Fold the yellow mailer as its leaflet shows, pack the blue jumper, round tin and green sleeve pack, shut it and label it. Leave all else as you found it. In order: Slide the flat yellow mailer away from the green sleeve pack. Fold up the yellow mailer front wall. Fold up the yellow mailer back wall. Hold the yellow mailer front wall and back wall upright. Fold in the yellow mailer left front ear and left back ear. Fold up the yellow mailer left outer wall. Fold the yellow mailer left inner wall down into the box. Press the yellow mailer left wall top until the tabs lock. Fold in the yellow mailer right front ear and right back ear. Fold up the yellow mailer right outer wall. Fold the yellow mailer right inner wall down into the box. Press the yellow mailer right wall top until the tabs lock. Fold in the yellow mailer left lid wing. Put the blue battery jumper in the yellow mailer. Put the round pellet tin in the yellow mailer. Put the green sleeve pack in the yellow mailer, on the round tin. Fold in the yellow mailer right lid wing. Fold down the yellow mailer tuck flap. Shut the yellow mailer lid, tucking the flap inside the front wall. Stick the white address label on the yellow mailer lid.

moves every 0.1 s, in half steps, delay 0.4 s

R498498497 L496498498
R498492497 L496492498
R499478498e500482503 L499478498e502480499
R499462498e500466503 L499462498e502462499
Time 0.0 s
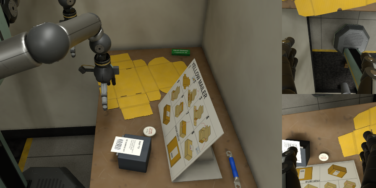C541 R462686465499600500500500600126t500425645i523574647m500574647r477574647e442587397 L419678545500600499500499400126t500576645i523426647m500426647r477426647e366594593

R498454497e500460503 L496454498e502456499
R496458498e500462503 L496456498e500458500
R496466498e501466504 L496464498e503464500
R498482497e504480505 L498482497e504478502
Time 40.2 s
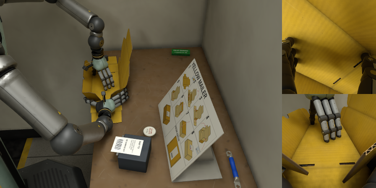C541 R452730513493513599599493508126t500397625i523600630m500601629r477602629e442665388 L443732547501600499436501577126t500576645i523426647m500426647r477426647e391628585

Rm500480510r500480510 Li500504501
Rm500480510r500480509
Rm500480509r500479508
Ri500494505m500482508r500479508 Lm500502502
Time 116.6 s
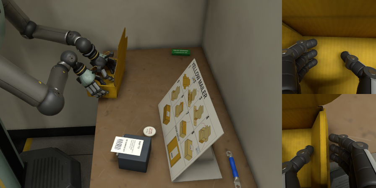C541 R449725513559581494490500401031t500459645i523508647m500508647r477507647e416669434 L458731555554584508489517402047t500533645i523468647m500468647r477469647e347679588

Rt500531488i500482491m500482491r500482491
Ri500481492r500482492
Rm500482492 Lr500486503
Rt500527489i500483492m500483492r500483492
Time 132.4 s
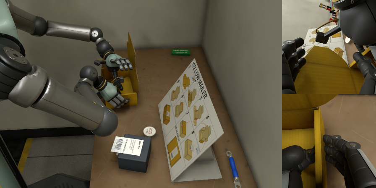C541 R475726494558581510519498402003t500475643i523496644m500496644r477496644e466669409 L476697506549513414471596498095t500558645i523446647m500446647r477445647e371659559

L467510565474474535500t500491500i500505500m500505500r500505500
L467508565472474536500t500490500i500505500m500505500r500505500
L469508564474474538500t500490500i500504500m500504500r500504500
L470508563474474538500t500491500
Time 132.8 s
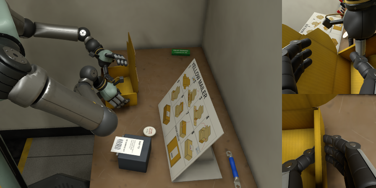C541 R475726494558581510519498402003t500475643i523496644m500496644r477496644e466669409 L468699521563511423450581470075t500551645i523459647m500459647r477459647e355661559

L470508563472474536500t500498500
L470508566472474536500t500488498i500508499m500508499r500508499
L471506565475474537500t500498500i500501500m500501500r500501500
L472506562475474537500t500498500i500499500r500499500
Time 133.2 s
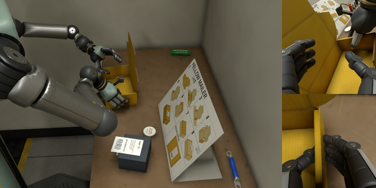C541 R475726494558581510518499402003t500475643i523496644m500496644r477496644e466669409 L461700536574515434439557445058t500541645i523465647m500465647r477465647e342661557

R498520494 L470508563472474536500t500501500
L470508566472474536500
L471506565475476537500
L482504542484484525500
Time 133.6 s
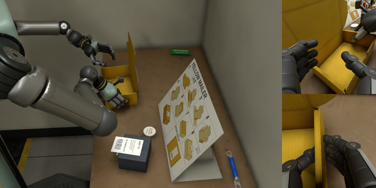C541 R475726494558581510518499402003t500475643i523496644m500496644r477496644e466669409 L454702551581524446441526423048t500534645i523469647m500469647r477469646e333659556

L494502515
L500500500498498501500
hold
L503500498
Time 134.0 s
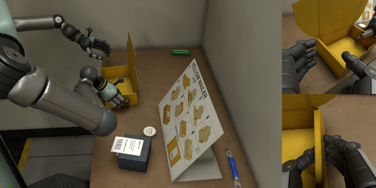C541 R475726494558581510518499402003t500475643i523496644m500496644r477496644e466669409 L447703565582535456454496411050t500535645i523467647m500467647r477467646e328656556

L536496510502502499500
L575492526503504498500
L594490531505504496500
L591494526
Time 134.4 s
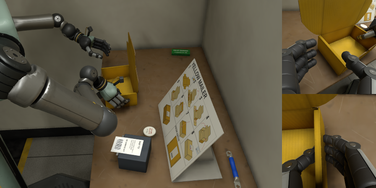C541 R475726494558581510518499402003t500475643i523496644m500496644r477496644e466669409 L447704566583536457456493410050t500535645i523467647m500467647r477467646e327655556

L583498517502502499500
L578500511502504499500
L565500496500504500500
L541500478501502502500
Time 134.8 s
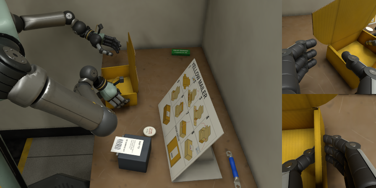C541 R475726494558581510518499402003t500475643i523496644m500496644r477496644e466669409 L463702571582535455454496411050t500535645i523467647m500467647r477467646e342656560

L512500466501498502500
R498518494 L488500458500494500500
L469500463502490499500
L457498470503486500500e420516478
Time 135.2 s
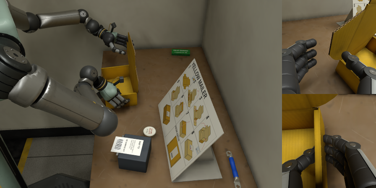C541 R475726494558581510519499402003t500475643i523496644m500496644r477496644e466669409 L478703572581535453451496413050t500535645i523467647m500467647r477467646e361656563

L457496470501482502500
L462498461500480500500
L472498453502478499500
L480498447502476499500m500503499
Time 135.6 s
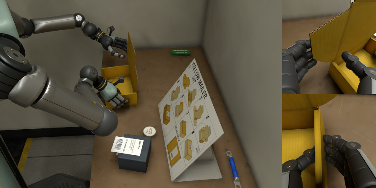C541 R475726494558581510519498402003t500475643i523496644m500496644r477496644e466669409 L475703565584536458456497410050t500535645i523467647m500467647r477467646e353661559

L492500440500476500500m500505499
L505500441500476500500m500506499r500503500
L516502442502478499500m500507499r500503500
L523502445502482499500
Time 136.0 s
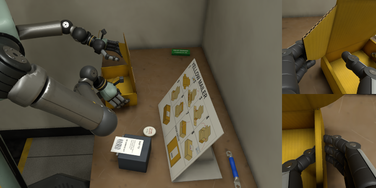C541 R475726494558581510518498402003t500476643i523497644m500496645r477496644e466669409 L467702557589536473471498404054t500535645i523467647m500463647r477465647e336664551

L531500449500484500500m500505500
L539500455500486500500i500504500
L546502465500490500500m500501500r500499500
L552504473502494499500i500508499m500498500
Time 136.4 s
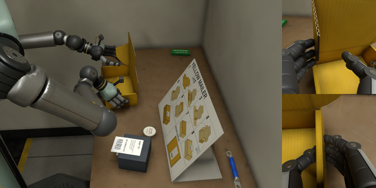C541 R475726494559581510518499402003t500476643i523497645m500496645r477496644e466669409 L468702546592537489489499401051t500535645i523465647m500467646r477467646e329671538

L557504482i500509499m500497500
R498520494 L556504490
L539500495i500506499
L518500497i500504500
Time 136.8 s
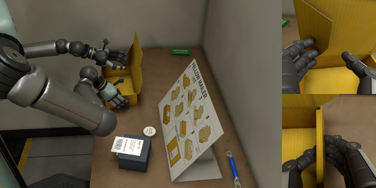C541 R475726494559580510518499402003t500476643i523498645m500496645r477495644e466669409 L476702539593536499499499400047t500535645i523462647m500470646r477467646e333678528

hold
Li500501500
Rt500526489i500487493m500488493r500490494 L502500496t500501500i500499500m500499500r500499500
Rt500511497i500494498m500495498r500496498 L479500499501502504500t500504500i500495500m500495500r500496500
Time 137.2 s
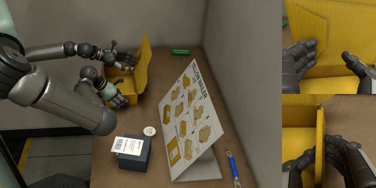C541 R475726494559580510518499402003t500475643i523498645m500496644r477495644e466669409 L485703537593536500500499400050t500535645i523469646m500467646r477467646e343682526

Rt500499500i500500501m500500501r500501500 L450498503499504508500t500508500i500490501m500492500r500492500e455482524
Ri500501500m500501500 L434496505500504510500t500507500i500489501e442474529
R498512491m500501500 L429496506500502510500i500489501e441470525
R495480496t500501499i500501499m500501499r500502500 L426498509500498510500i500493500
R490448500t500499500i500502500m500503500r500503500 L426500511502494509500
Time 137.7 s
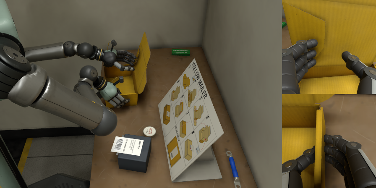C541 R475726494559580510518499402004t500475643i523498645m500496644r477495643e466669409 L483703537593537499500499400052t500536645i523468646m500466646r477466646e341681527

R490432503500498500500t500494500i500508500m500509500r500508501 L423504518500486507500i500502499
R488432501502494499500t500489501i500516501m500517501r500517502 L419508526499478506500i500504500
R492444483504482495500t500486501i500519501m500520501r500520502 L419510529499474506500
R500454460506466491500t500490501i500521501m500521502r500521502 L417510530499470506500
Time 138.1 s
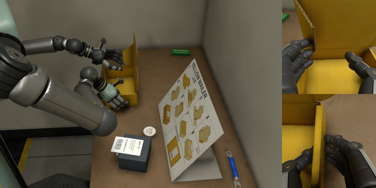C541 R475726494558581508519497402008t500472644i523500645m500498645r477496644e466669410 L468702539590544499499499400065t500542645i523456647m500460646r477459646e327675531

R504464439509454488500t500496500m500515501r500517501 L420510531501468504500
R507472430510446487500 L420512531501468504500
R508476431509446486500t500502500 L425512530499468506500
R509478440508448484500t500503500m500502500e474506331 L429512529499470506500
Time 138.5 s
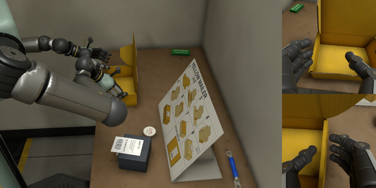C541 R473712493559580514525498403031t500464644i523513646m500512645r477510645e476659410 L450704545587548511514498401065t500542645i523458647m500460646r477459646e312669525

R512480450505452484500e439516315 L444508525501478504500
R518482451501454482500t500503500 L470504513501488502500
R522484453501454482500t500503500
R529484455497452480500t500504500
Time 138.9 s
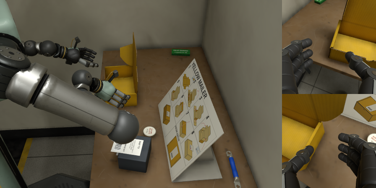C541 R474705480556572541560500420049t500460645i523527646m500527646r477527646e485652384 L432706552580552531537499407065t500542645i523459647m500460646r477459646e300665511

R538482454495448476500
R542482453493444475500t500504500
R545482453492444473500
R544478456493446470500t500504500
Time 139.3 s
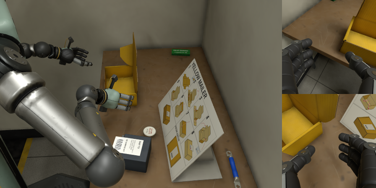C541 R478701470547564561583491446047t500463645i523527646m500527646r477527646e476648350 L424707556575553539546500411065t500542645i523459647m500460646r477459646e296663505

R544476456491446469500
R546474458490446467500t500503500
R546472458490448467500
R547468456490450464500
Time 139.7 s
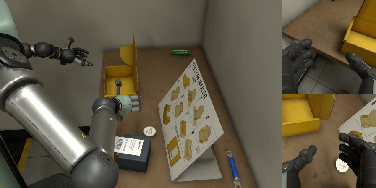C541 R487697460531559574594471484044t500466645i523527646m500528646r477527646e474629333 L424707556575553540546500411065t500542645i523459647m500460646r477459646e297663505

R546466455490450464500t500501500
R544462456489452463500
R549460455488454458500
R547460456490454457500
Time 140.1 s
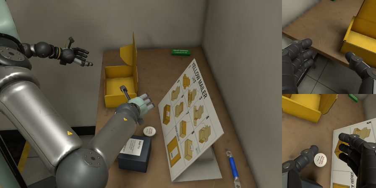C541 R497691451514559579583449523041t500469645i523527646m500528646r477527646e470617326 L424708556575553540546500411065t500542645i523459647m500460646r477459646e297663505

R549458455490454457500
R546458455488456458500
R548456454488456458500
R546458452488454458500
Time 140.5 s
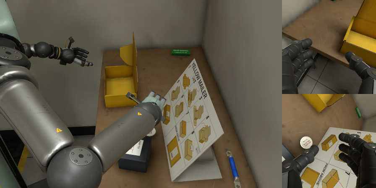C541 R508684441503563578550432553040t500470645i523528646m500528646r477527646e468611323 L424707556575553540546500411065t500542645i523459647m500460646r477459646e297663505

R548460451487454457500
R546460448486454458500
R544460446484454459500e519482515
R544460446482454461500e523478520
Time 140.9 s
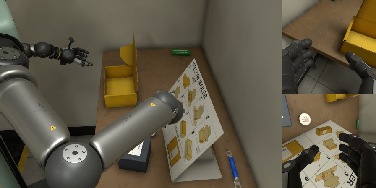C541 R519675430498568573505427568040t500470645i523528646m500528646r477527646e469608323 L424707556575553540546500411065t500542645i523459647m500460646r477459646e296663505

R545460443480454460500e523478523
R544462439478454461500e523476523
R544464439478454461500
R541466441478454461500
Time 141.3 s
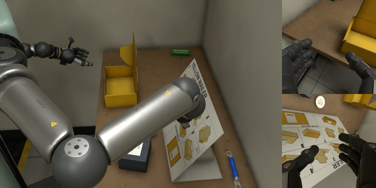C541 R530666419497576565459440568040t500470645i523528646m500528646r477527646e472605326 L424707556575553540546500411065t500542645i523459647m500460646r477459646e296663505

R536472442476454463500e508466511
R530480444474454462500e502462506
R523486447472454463500e494464499
R516496448472454466500e492472496
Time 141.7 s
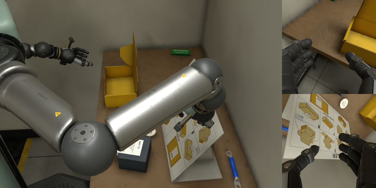C541 R541658405500585553423467554040t500470645i523528646m500528646r477527646e476600330 L424708556575553540546500411065t500542645i523459647m500460646r477459646e296663505

R512500450470456467500e486482488
R506502468477470477500e490494490
R500498487490488490500
hold
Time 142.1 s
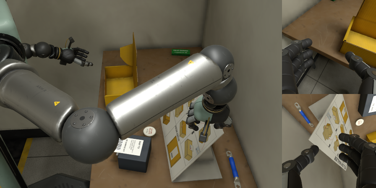C541 R548654392509592538403499526040t500470645i523528646m500528646r477527646e477593331 L424708556575553540546500411065t500542645i523459647m500460646r477459646e296663505

hold
hold
hold
hold
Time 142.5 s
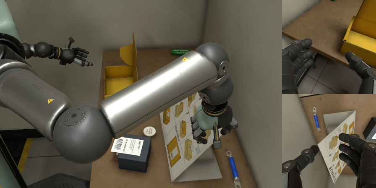C541 R550654384517595527402517502040t500470645i523528646m500528646r477527646e475591329 L424707556575553540546500411065t500542645i523459647m500460646r477459646e296663505

R495498504
L497500502
hold
hold
hold
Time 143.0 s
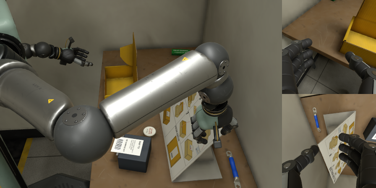C541 R551654384517595526402517502040t500470645i523528646m500528646r477527646e475591329 L424707556575553540546500411065t500542645i523459647m500460646r477459646e296663505

B506500498
B518500493
B532501488
B542501484
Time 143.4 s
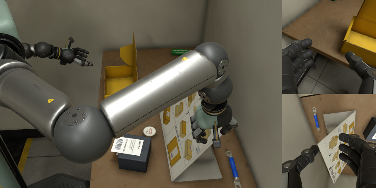C541 R550654385517595526402517502040t500470645i523528646m500528646r477527646e475591329 L424708556575553540546500411065t500542645i523459647m500460646r477459646e296663505

B543501484
B536501487
B522501492
L485492494
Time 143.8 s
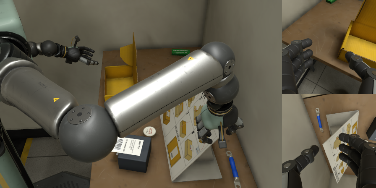C541 R556653384519595526402518505040t500470645i523528646m500528646r477527646e479591331 L435707558576553538544500410065t500542645i523459647m500460646r477459646e304663510

hold
hold
hold
hold
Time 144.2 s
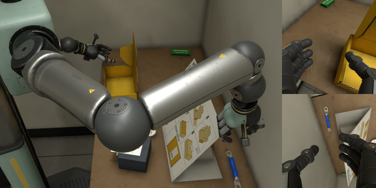C541 R569655386518595525402517508040t500470645i523528646m500528646r477527646e488591334 L454708564577554535541500409065t500542645i523459647m500460646r477459646e321663520

hold
R498498501
hold
hold
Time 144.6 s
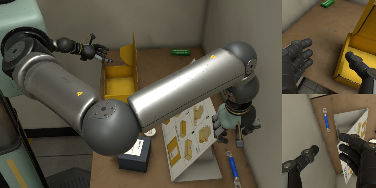C541 R566654384519595526402518508040t500470645i523528646m500528646r477527646e488591333 L450707563577553535541500409065t500542645i523459647m500460646r477459646e320663519

hold
R526520498500498503500t500501500
R554544494500496507500t500504499i500498500m500498500r500498500
R558556493502494509500t500501500i500499500m500499500r500500501
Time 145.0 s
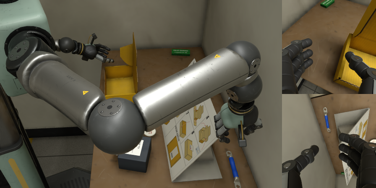C541 R567654385519595525402517508040t500470645i523528646m500528646r477527646e488591334 L451707563577553535541500409065t500542645i523459647m500460646r477459646e321663520

R549556495502494506500
R536558500500496503500i500501500m500501500r500501500
R523564507498498501500
R514570515498500501500
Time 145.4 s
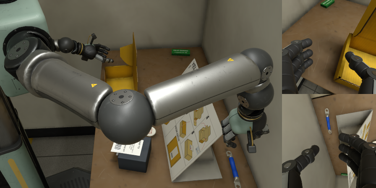C541 R574661384515595526401514506038t500472644i523527646m500527646r477527646e493590338 L451707563577553535541500409065t500542645i523459647m500460646r477459646e321663520

R507572520496500501500
R505572524494500499500
R505570526494500499500
R503566530494500499500
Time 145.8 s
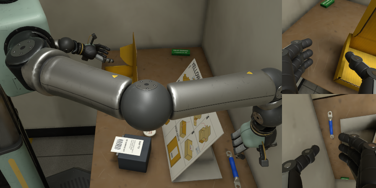C541 R582675384511596527401510503038t500471645i523527646m500527646r477527647e501593349 L451707563577553535541500409065t500542645i523459647m500460646r477459646e321663519

R503564533492500499500
R501562534490500497500
R498562537489500498500
R499558538489502498500e521522547
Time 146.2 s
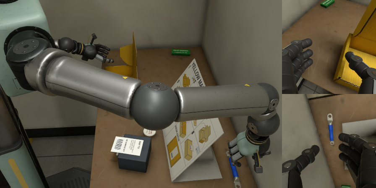C541 R584692390510597523400509503038t500471645i523527646m500527646r477528647e506599355 L451707563577553535541500409065t500542645i523459647m500460646r477459646e321663519

R500554536492500499500
R497532522494500499500
R498510507
hold
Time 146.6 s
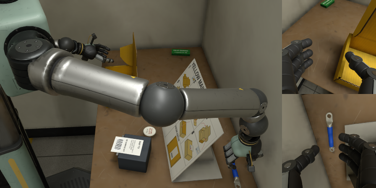C541 R584706397510598516401510502038t500471645i523527646m500527646r477528647e510606363 L451707563577553535541500409065t500542645i523459647m500460646r477459646e321663519

hold
hold
hold
hold
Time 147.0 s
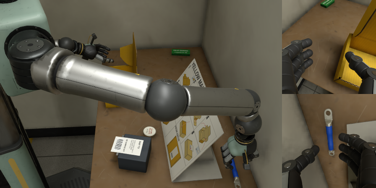C541 R584713401511599512401511502038t500471645i523527646m500527646r477528647e512609369 L451708563577553535541500409065t500542645i523459647m500460646r477459646e321663519

hold
R499498498
hold
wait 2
R498518511497500500500
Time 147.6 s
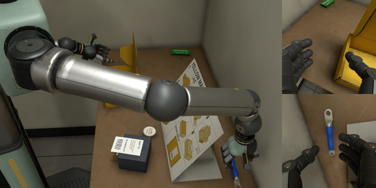C541 R584712401511599512401511502038t500471645i523527646m500527646r477528647e512609369 L451708563577553535541500409065t500542645i523459647m500460646r477459646e321663519

R501540522493500500500
R503548523491498502500
R502544519493498500500
R500540513494500499500
R499536506
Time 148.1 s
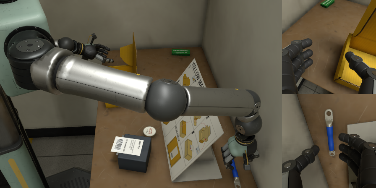C541 R585714402511599512401511502038t500471645i523527646m500527646r477528647e513610371 L451707563577553535541500409065t500542645i523459647m500460646r477459646e321663519

R498534501498500501500
R497530500
R498518501
hold
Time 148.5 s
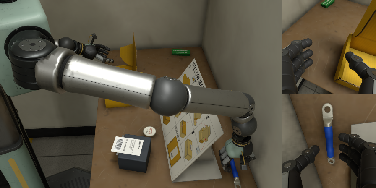C541 R585725406510599506400510500038t500471645i523527646m500527646r477528647e515617381 L452708563577553535541500409065t500542645i523459647m500460646r477459646e321663519

hold
Ri500500501
Rt500501500i500499501m500499500r500498500
Rt500505500i500496501m500495500r500495500
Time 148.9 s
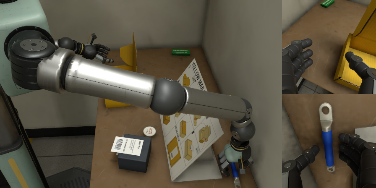C541 R585731406509599505400509501038t500471645i523527646m500527646r477528647e514622387 L451707563577553535541500409065t500542645i523459647m500460646r477459646e321663519

hold
Rt500505500i500496500m500495500r500495500
Rt500504500i500495500m500495500r500495500
Rt500504500i500495500m500495500r500495500
Rt500504500m500495500r500495500
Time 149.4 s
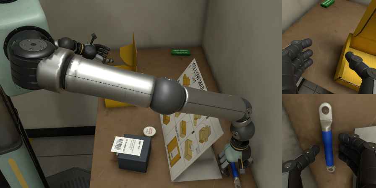C541 R585731406509599505400509500036t500472645i523527646m500526646r477526647e514622387 L451708563577553535541500409065t500542645i523459647m500460646r477459646e321663519

Rt500504500i500496500m500495500r500495500
Rt500504500i500496500m500495500r500495500
Rt500504500i500496500m500495500r500495500
Rt500504500i500496500m500495500r500495500
